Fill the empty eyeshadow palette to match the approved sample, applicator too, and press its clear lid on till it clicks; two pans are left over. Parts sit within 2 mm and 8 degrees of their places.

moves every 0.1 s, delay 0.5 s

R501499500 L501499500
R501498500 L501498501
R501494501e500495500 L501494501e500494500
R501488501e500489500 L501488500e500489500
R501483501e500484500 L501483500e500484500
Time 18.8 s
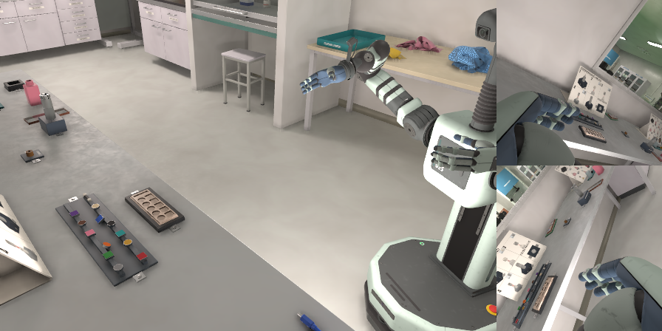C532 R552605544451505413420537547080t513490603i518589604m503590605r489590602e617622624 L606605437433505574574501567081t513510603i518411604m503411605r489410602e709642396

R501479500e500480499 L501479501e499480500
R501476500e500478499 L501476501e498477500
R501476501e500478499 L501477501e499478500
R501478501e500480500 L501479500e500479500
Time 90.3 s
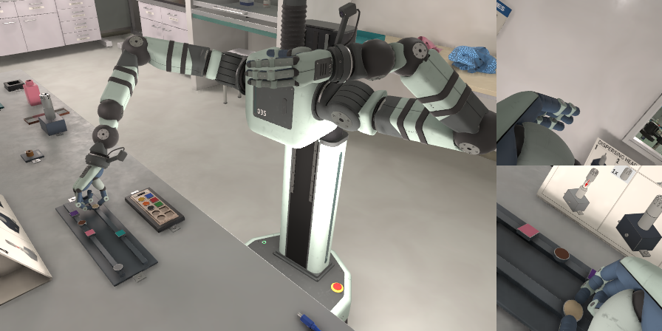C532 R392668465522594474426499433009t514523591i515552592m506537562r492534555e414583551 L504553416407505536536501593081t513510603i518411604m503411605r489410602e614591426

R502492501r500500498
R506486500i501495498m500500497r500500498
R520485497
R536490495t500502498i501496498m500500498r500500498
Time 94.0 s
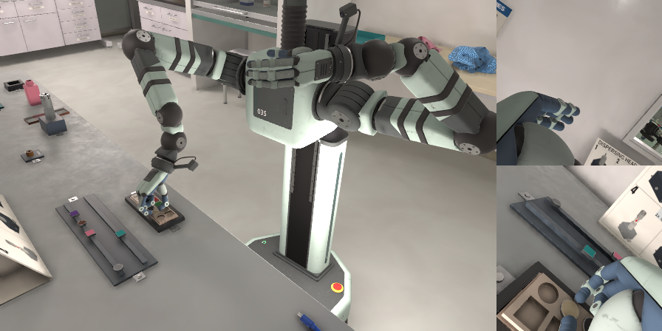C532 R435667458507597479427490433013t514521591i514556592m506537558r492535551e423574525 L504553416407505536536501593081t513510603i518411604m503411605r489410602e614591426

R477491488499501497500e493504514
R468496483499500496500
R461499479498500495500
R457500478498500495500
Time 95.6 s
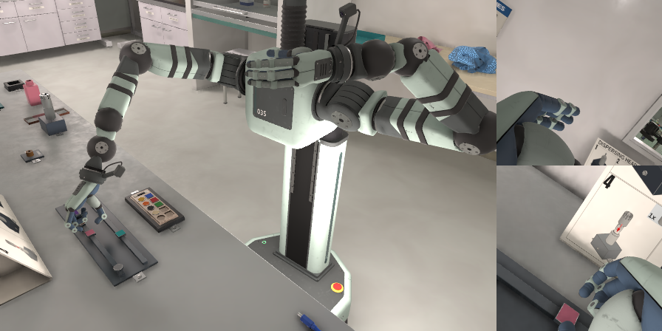C532 R398664437522594474425499434019t514517591i514561592m506537562r492534555e420583526 L504553416407505536536501593081t513510603i518411604m503411605r489410602e614591426

R499508501t500504500i500495500
Ri500495500
R501501501i501495500
Rt500502500i501495500
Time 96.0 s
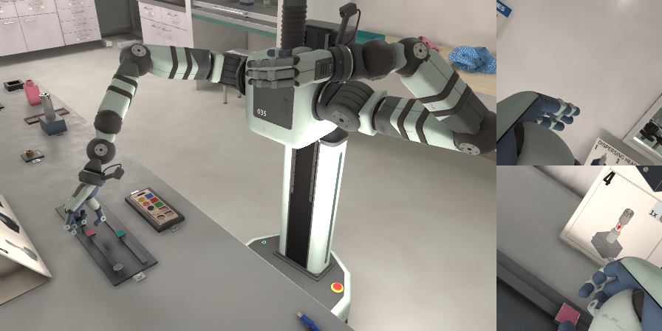C532 R398666437522594474425499433016t514519591i514559592m506537562r492534555e420584526 L504553416407504536536501593081t513510603i518411604m503411605r489410602e614591426

Rt500499500i500499500
R500500501t500502499i500498499m500500499r500500499
Rt500503498i500497498m500500497r500500497
Rt501505498i501496498
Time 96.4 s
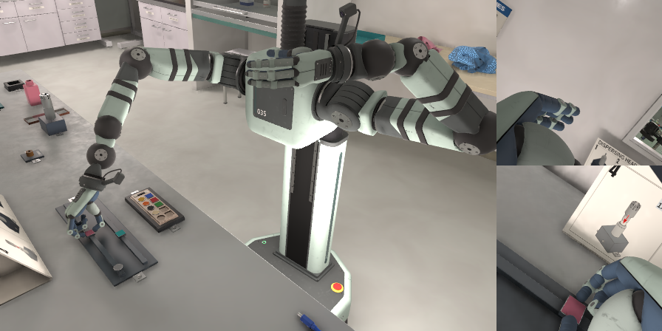C532 R398668437522594474426499433009t514523591i515553592m506537562r492534555e420586525 L504553416407505536536501593081t513510603i518411604m503411605r489410602e614591426

Ri501495498m500500497
R500498501i501494498m500500497r500500498
R501492502t500505498r500500498
R504486504m500500497r500500498
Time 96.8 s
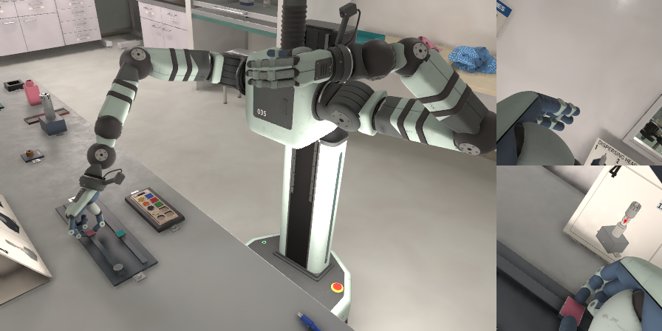C532 R398668437522594474426499433008t514523591i515552592m506537561r492534554e420586525 L504553416407505536536501593081t513510603i518411604m503411605r489410602e614591426

R514486510
R526489516m500500498r500500498e497489516
R536493522500501500500e497489518
R542496525i501494497m500501498r500501498e498489517
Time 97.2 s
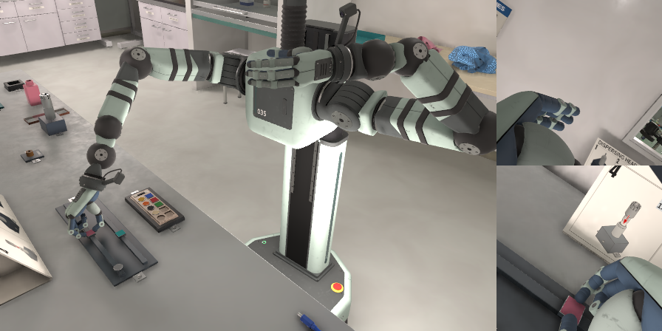C532 R398667437522594474426499433008t515524591i515552592m506537557r492534551e420585525 L504553416407505536536501593081t513510603i518411604m503411605r489410602e614591426

R544499527500501500500e499491514
R545500527500501500500e500493509
R545500526500501500500e501493505
R543500526t500504498r500501499
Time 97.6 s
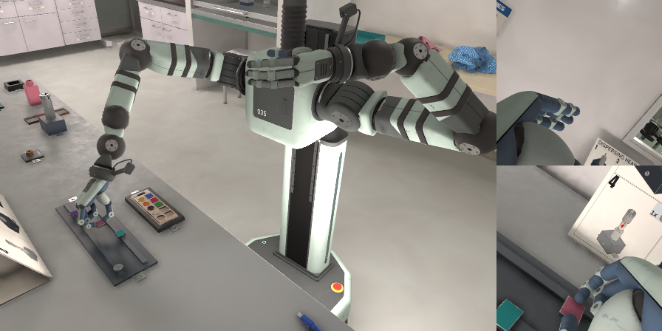C532 R408662443522594474425499434008t515524591i515552592m506537555r492534549e419579532 L504553416407505536536501593081t513510603i518411604m503411605r489410602e614591426

R537501523500501500500
R529504519
R518509511
R508511505
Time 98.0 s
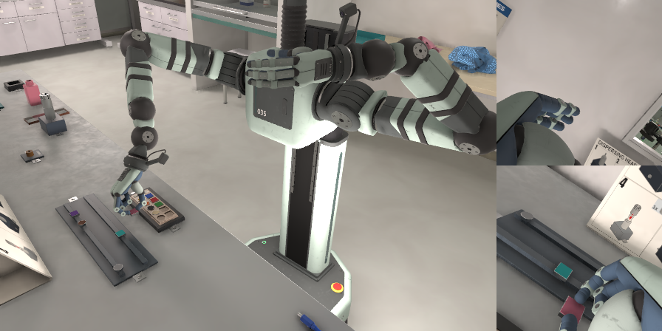C532 R427662454521594473424499435008t515524591i515552592m506538553r492535548e418576536 L504553416407505536536501593081t513510603i518411604m503411605r489410602e614591426

R502508502
hold
hold
hold
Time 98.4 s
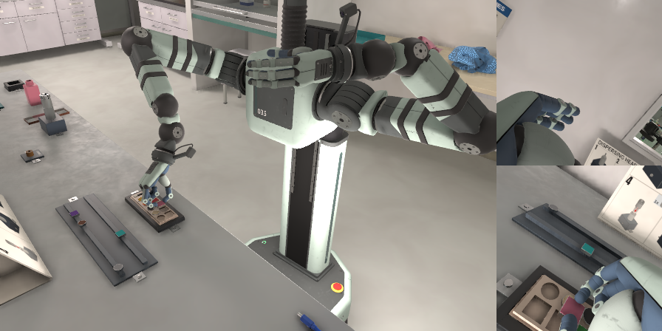C532 R440664462521594473423498436008t515524591i515552592m506538553r492536547e420575534 L504553416407504536536501593081t513510603i518411604m503411605r489410602e614591426

R499500501500499500500t500502499i501497498
R499502500500498500500t500500499i500499500
R499502501500498500500t500499500i500501500
hold
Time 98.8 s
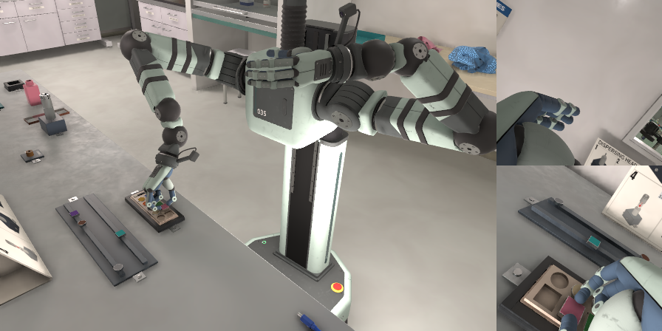C532 R440666462521594473423499436008t515524591i515552592m506538553r492536547e419576533 L504553416407505536536501593081t513510603i518411604m503411605r489410602e614591426

Rt500498500i500502500
Rt500498500i500502500
R500499500t499495500i499506500
R500498500t499494501i499508500m500499504r500499504
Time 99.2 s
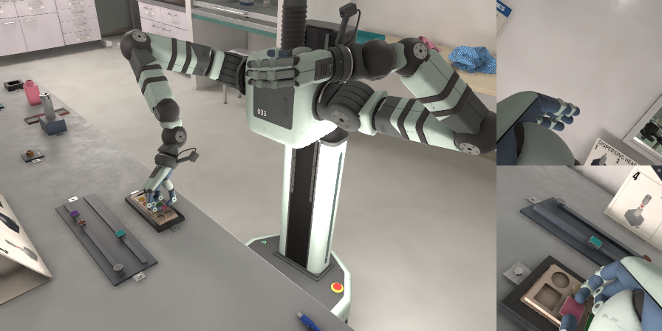C532 R440667462522594474425499434009t515523590i515552592m506538553r492536547e419577534 L504553416407505536536501593081t513510603i518411604m503411605r489410602e614591426

R500495501t499497500m500500505r500498505
R500491501m500500505r500498506
R495488500m500500505r500499504
R487488497r500500503
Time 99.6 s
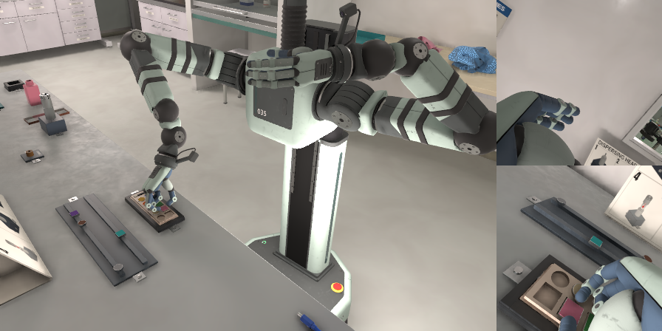C532 R440667462522594474425499434013t515521591i515555592m506538553r492536547e419577534 L504553416407505536536501593081t513510603i518411604m503411605r489410602e614591426

R475492494m500499503r500500502
R464496491
R457499489e494510512
R454499487
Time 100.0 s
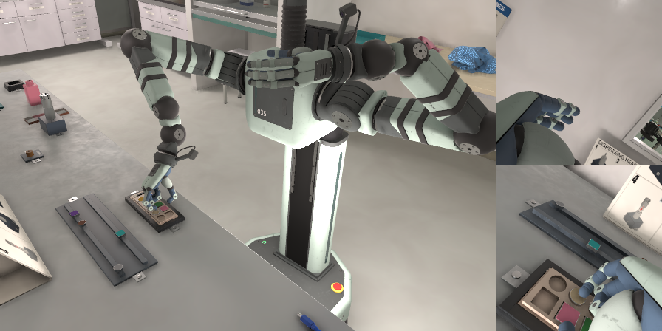C532 R439664461522594474425499434019t514517591i514562592m506537559r492534553e419574536 L504553416407504536536501593081t513510603i518411604m503411605r489410602e614591426

R454499487
R454500487500499500500
R454500487
R455500488
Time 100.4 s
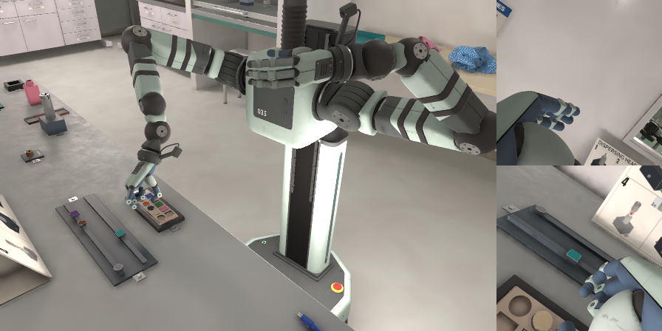C532 R425662457522594474425499434019t514517591i514562592m506536562r492534555e418576541 L504553416407505536536501593081t513510603i518411604m503411605r489410602e614591426

R461500490
R468501492
R478503495
R488505497
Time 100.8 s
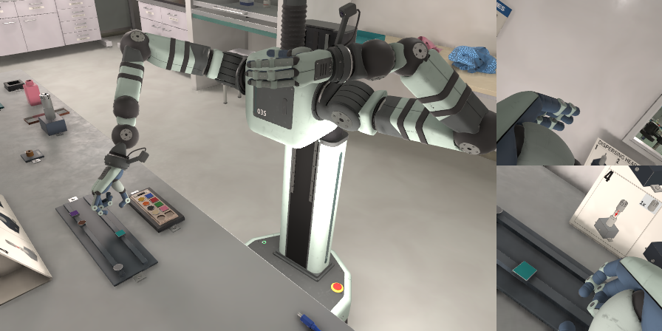C532 R405662451522594474426499433019t514517591i514562592m506536562r492534555e417579540 L504553416407505536536501593081t513510603i518411604m503411605r489410602e614591426

R495503499
hold
hold
hold
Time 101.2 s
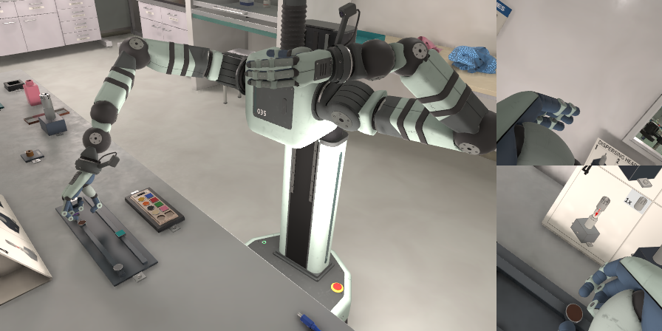C532 R391663447522594474426499433019t514517591i514562592m506536562r492534555e417582535 L504553416407505536536501593081t513510603i518411604m503411605r489410602e614591426

hold
R500504501t500503500i500496500
R500509501499500499500t501505500i501494500
R501510501
R500508501i501494500
R500504501i500495500
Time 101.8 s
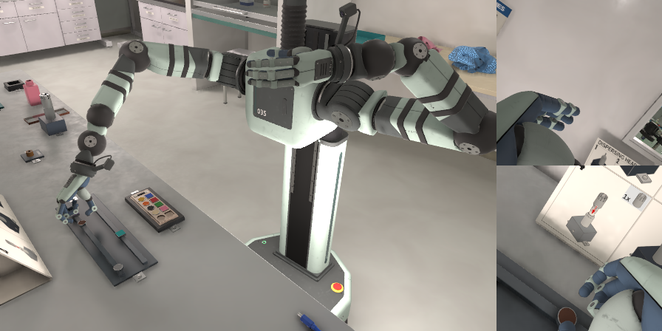C532 R389664447522594474426499433019t514517591i514562592m506536562r492534555e417583534 L504553416407505536536501593081t513510603i518411604m503411605r489410602e614591426

Rt500501500i500494500
Rt500503500i501494500
Rt500500499i501498498
Rt500503498i501497497m500500498r500500498
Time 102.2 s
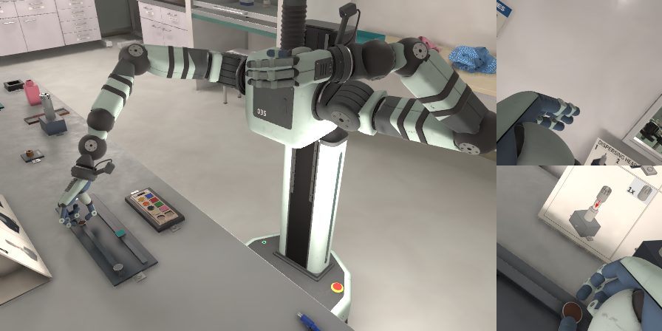C532 R389668447523594474426499433011t514522591i515555592m506536562r492534555e416586534 L504553416407505536536501593081t513510603i518411604m503411605r489410602e614591426

Rm500500497
Rt500504499i500496499r500500497
Rm500500497
R500498501m500500497r500500498
